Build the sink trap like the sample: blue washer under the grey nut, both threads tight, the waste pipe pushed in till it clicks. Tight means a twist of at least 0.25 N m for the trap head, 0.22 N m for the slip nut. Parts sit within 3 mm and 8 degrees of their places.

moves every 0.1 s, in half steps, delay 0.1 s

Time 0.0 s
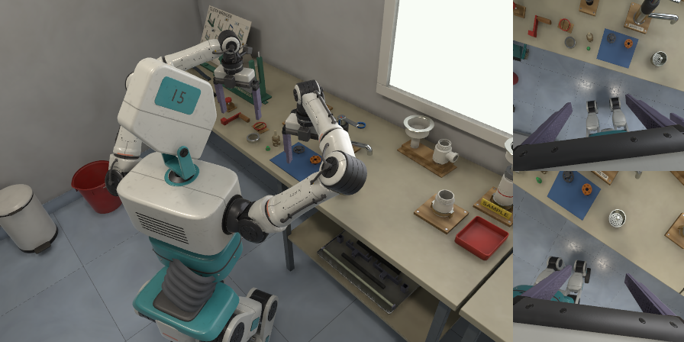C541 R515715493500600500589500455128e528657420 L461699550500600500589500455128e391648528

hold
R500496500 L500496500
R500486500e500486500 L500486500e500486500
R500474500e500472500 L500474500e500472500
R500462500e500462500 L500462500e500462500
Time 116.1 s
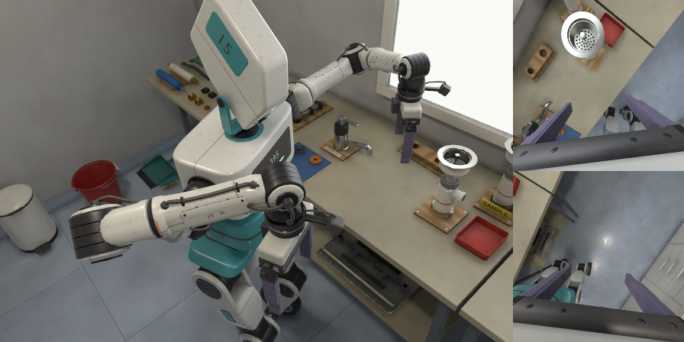C541 R495677365500600500451500413128e421618356 L585703491500600500486500401128e562661558

hold
hold
hold
hold
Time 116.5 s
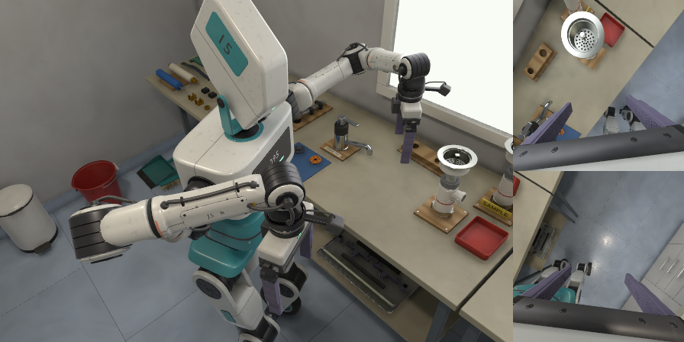C541 R495677365500600500451500413128e421618356 L585703491500600500486500401128e562661558

hold
hold
hold
hold
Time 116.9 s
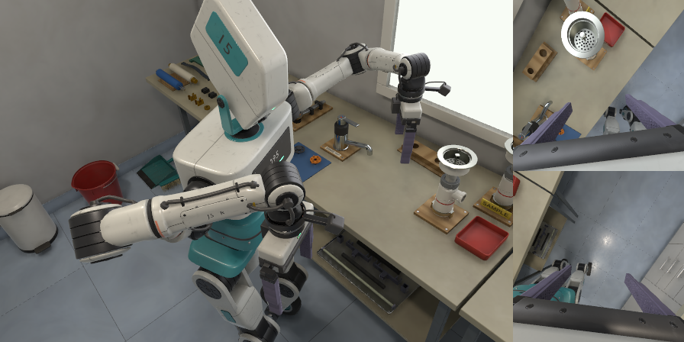C541 R495677365500600500451500413128e421618356 L585703491500600500486500401128e562661558

hold
hold
hold
hold
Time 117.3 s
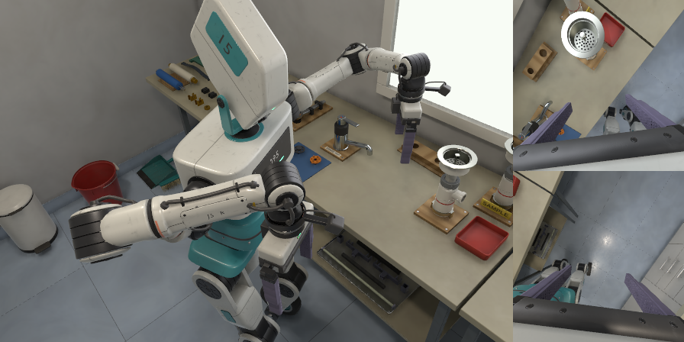C541 R495677365500600500451500413128e421618356 L585703491500600500486500401128e562661558

done
